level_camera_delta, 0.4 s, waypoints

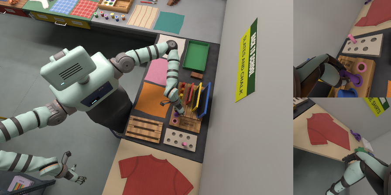R -440 876 -120, -8 99 9, 66 12 -74, 81, tips 13 -10 103, 18 89 104, 3 90 105. L 160 947 244, 0 100 -1, -71 1 70, 15, tips 13 -24 104, 17 -53 105, 3 -52 105. Base. Camera 1049, -6 93 36, 100 6 0

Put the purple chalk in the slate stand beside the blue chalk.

L499514500500500500485t501489497i500508497m500504498 B500500500
